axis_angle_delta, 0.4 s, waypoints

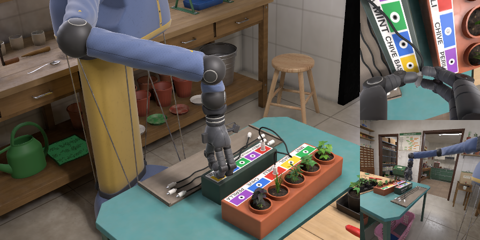R 800 -584 893, 9 -11 -99, 83 -54 14, 6, tips 0 -16 158, 15 12 160, -15 12 160. Base. Camera 1501 -1843 1878, -49 73 -47, 85 52 -7

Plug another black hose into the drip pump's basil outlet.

position: 0.1 0.0 0.5; rotation: 0.00 0.01 -1.00 3.7; gripper: 0.0; thumb: 0.0 0.4 -0.3; index: 0.0 -0.5 -0.2; middle: 0.0 -0.4 -0.3
